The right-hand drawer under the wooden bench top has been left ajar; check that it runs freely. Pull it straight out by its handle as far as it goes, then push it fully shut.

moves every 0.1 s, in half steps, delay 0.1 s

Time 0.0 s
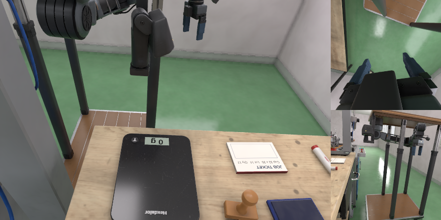C542 R541598489506600498452505587094e456572507

R498498500
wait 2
Re498498500
Re496494500
R498500502e496494498
Re496496498
Re496494498
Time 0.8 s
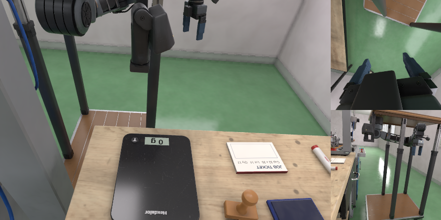C542 R541598489507600498452505587094e455571507

Re496490498
Re496488498
Re496488498
Re496488496
Re494486496
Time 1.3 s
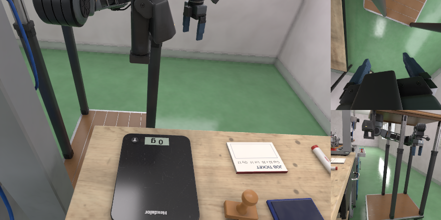C542 R541598489506600498451505587094e454568506

Re494484496
R498500502e494484496
Re494484496
Re494486494
Re494484494
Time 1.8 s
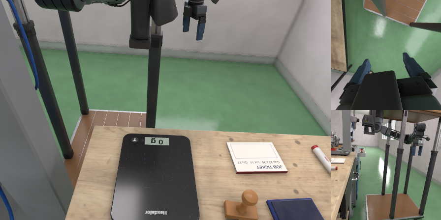C542 R541598489507600498451505587094e453564505

Re494482494
Re494482494
Re494482494
Re494482494
Re496482494
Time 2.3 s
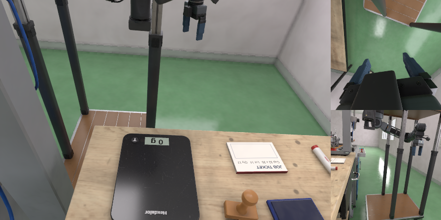C542 R541598489506600498451505587094e451559504

Re496482494
Re496482494
Re496482492
Re494480492
Re494480492
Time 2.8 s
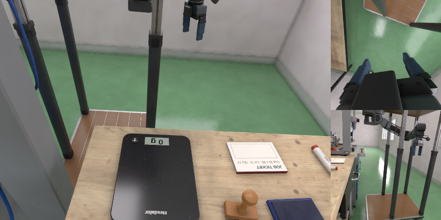C542 R541598489507600498452505587094e450554502

Re496480492
Re496480492
Re496480492
Re496480492
Re496482492
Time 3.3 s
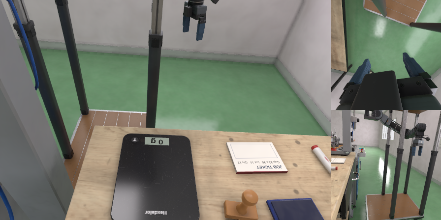C542 R541598489507600498451505587094e449549500

R498496502e498486494
Re498488496
Re498488496
hold
Re500494498
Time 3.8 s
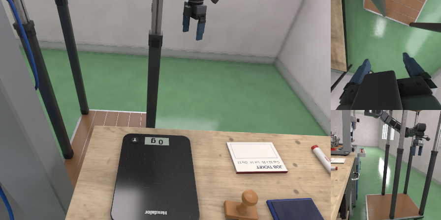C542 R541598489507600498451505587094e448545498

R498496500
hold
hold
hold
R480500501500500504500
R456504501500500506500
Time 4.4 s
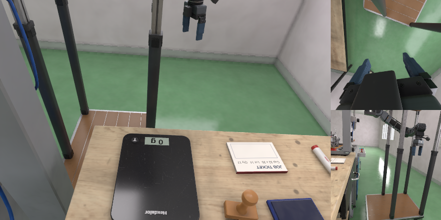C542 R541598489507600498451505587094e448544498

R430512504498498510500
R408518507494494516500
R396516511492490516500
R392514517490486516500e424508490
R391508519490482516500e424502488
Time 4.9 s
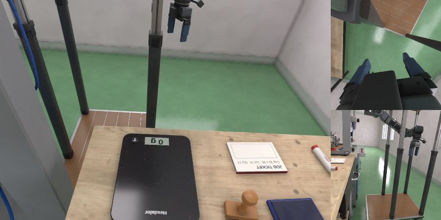C542 R521602490496600495447502585094e434545498

R388502517492480516500e422474500
R388500509495478518500e420466502
R386496501497478518500e420480490
R390496487499480518500
R393500471501482518500
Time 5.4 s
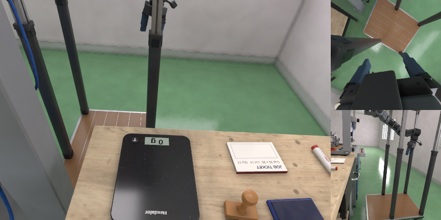C542 R491603493483598487432498573094e412541496

R403508453503482518500
R414514437503482518500e448482486
R428518424500484516500e462484489
R441522416500484516500
R457528405500484514500
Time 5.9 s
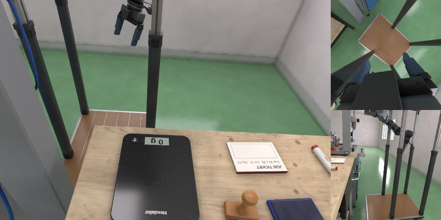C542 R466606478470594485422485561094e395539490

R469530401500484510500e498512490
R481530401502482508500e506516494
R493532400502480506500e514536486
R509534400500478504500e530536495
R521534401500476502500e538542493
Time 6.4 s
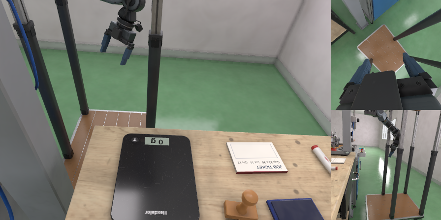C542 R459615451465592481415477547094e394546485

R537534405500474500500e539564475
R549532410500470500500e541578459
R561532416500468500500e545580453
R570532424500468498500e548576448
R578530432500468498500e550572446
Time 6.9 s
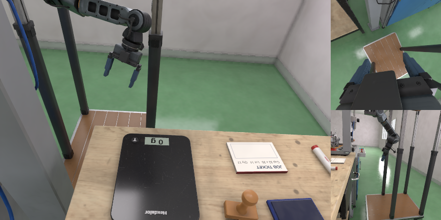C542 R470625425470591472406476522094e406563478

R586526439500466498500e552568442
R590522447500464498500e552562438
R593518453498462498500
R593516461496462500500
R591514467496464500500
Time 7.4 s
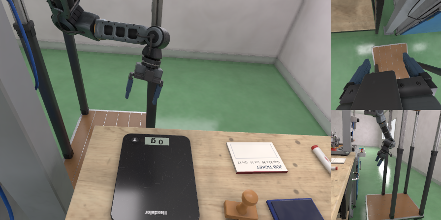C542 R494632409482591463403476490094e420582461

R585510473496464500500
R583508475494464502500
R579506480492464502500
R574506484492464502500
R568506488490464504500
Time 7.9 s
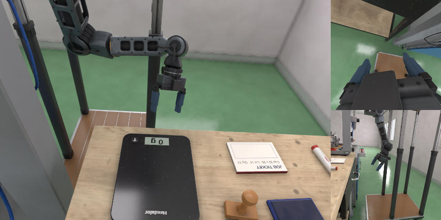C542 R518636401493588453413472459094e433592443

R566506486490466506500
R562504486490466506500e536518421
R558502486488468506488
R550500488490470506500
R540500487490474508500e541504387
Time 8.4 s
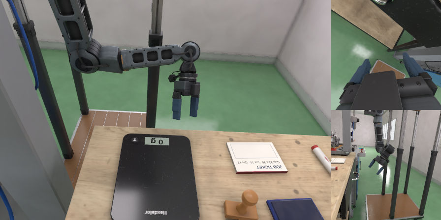C542 R535638397504582443433460438094e444597422

R538498487490474508500e550496378
R546494485488472510500e559488398
R549490480486472514500e562482424
R553484480486472516500e562478440
R551480480484472516460e561476450
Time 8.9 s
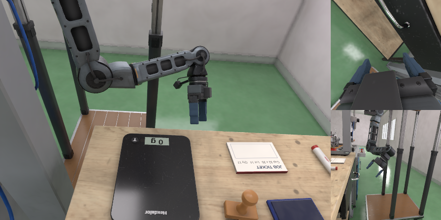C542 R548638392512576436456446428092e458596394

R549476480482474517464
R547474481481476519461
R545472481481478521500
R537474481479480519500
R527478479478484517500
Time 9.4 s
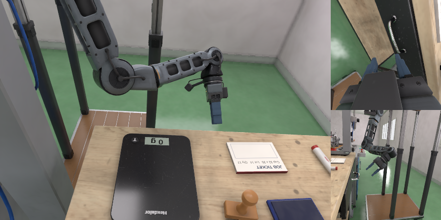C542 R562632386515566427484428432047e475588384

R517482481480490515500
R512486484484492512500
R506490488488494508500
R502494494494498504500
hold
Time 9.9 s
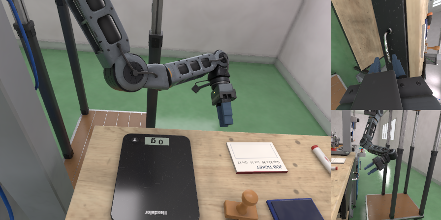C542 R567628381515555418501417444035e483584381

hold
hold
R498496502
hold
R496494504
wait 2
R498496500
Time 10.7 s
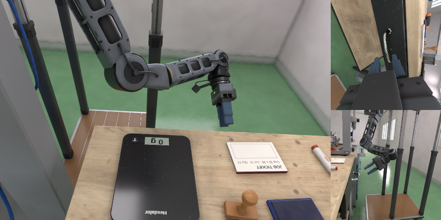C542 R567628381515555418501417445035e483584381

R502504488
R507514472
R511522454
R512528446
R509526454
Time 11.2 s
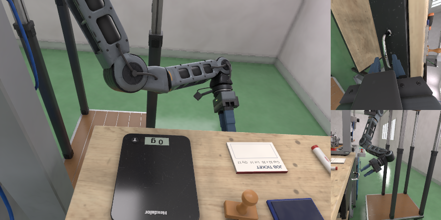C542 R569632373514555417501417445035e483583379

R505520466e502496486
R503514476
R501508482
hold
hold
